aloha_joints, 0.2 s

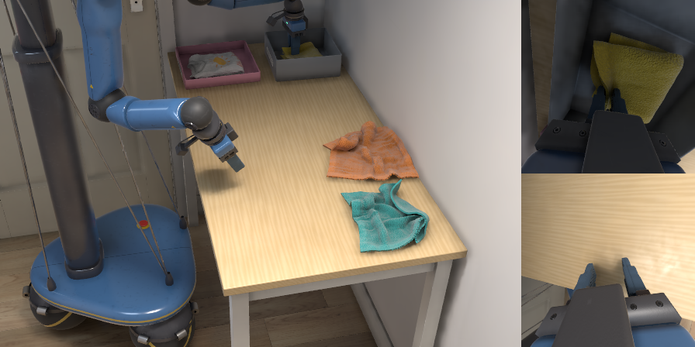R joints 47 -14 125 33 -106 -51, 348 -334 80, 41 32 -86, 30 -93 -21, 50. L joints 9 42 47 -3 -87 -1, 666 324 39, 4 5 -100, 14 -99 -5, 15. Torso joints 667. Base. Camera 147 -1751 1093, 15 79 -60, 98 -19 0
[0.165, 0.727, 0.828, -0.047, -1.510, -0.024, 0.16, 0.820, -0.237, 2.180, 0.567, -1.847, -0.892, 0.53, 0.667, 0.000, 0.000, 0.000]

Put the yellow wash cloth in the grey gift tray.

[0.165, 0.728, 0.825, -0.046, -1.508, -0.024, 0.13, 0.820, -0.237, 2.180, 0.567, -1.847, -0.892, 0.53, 0.667, 0.000, 0.000, 0.000]
